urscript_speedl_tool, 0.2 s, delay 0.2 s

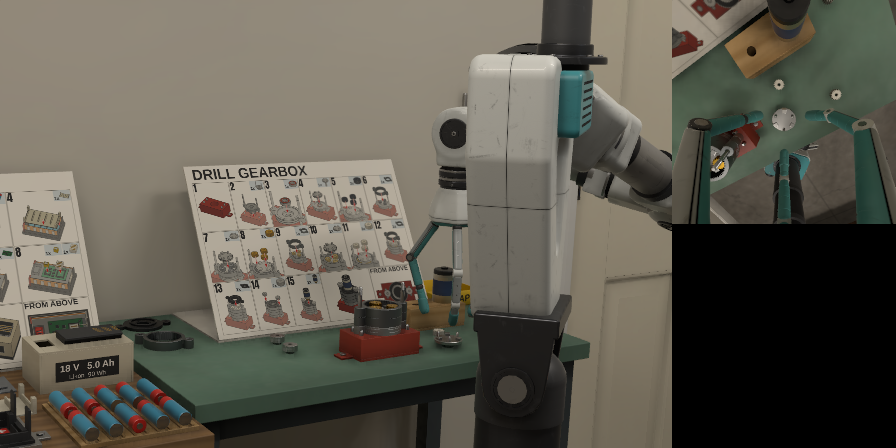R 200 441 1700, 0 100 -1, 87 0 -50, 73, tips 0 -43 199, 37 22 199, -37 22 199. Base. Camera 500, 1 18 98, 100 -4 0

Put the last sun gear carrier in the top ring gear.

speedl(in_tool([0.002, -0.004, 0.001, 0.00, 0.00, 0.00]), a=5)
rq_move(148)
set_thumb([0.000, 0.000, 0.000])
set_index([0.000, 0.000, 0.000])
set_middle([0.000, 0.000, 0.000])
set_base([0.000, 0.000, 0.00])
